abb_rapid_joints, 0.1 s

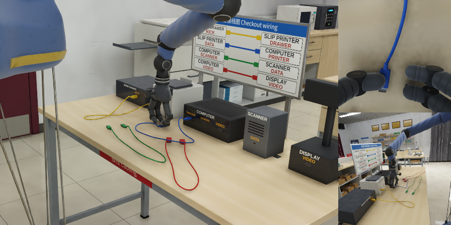R joints 76 20 -109 87 -65 -12 86, 727 -29 810, 0 0 -100, 33 94 0, 25, tips 0 -24 158, 15 23 160, -15 23 160. Torso joints 890. Base. Camera -562 -1204 1426, 72 63 -31, 67 -74 4
MoveAbsJ [75.7,19.7,-109.1,87.2,-65.3,-12.4,86.2], vmax, fine, tool0;
g_MoveTo 25.1;
Set_thumb [0.0,-24.4,157.8];
Set_index [15.2,23.4,160.1];
Set_middle [-15.2,23.0,160.1];
Set_torso [890.1];
Set_base [0.0,0.0,0.0];

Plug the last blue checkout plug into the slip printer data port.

MoveAbsJ [75.6,17.9,-109.4,85.2,-68.2,-12.0,89.4], vmax, fine, tool0;
g_MoveTo 29.1;
Set_thumb [0.0,-28.1,160.5];
Set_index [15.2,23.4,160.0];
Set_middle [-15.2,22.8,160.0];
Set_base [0.0,0.1,0.0];
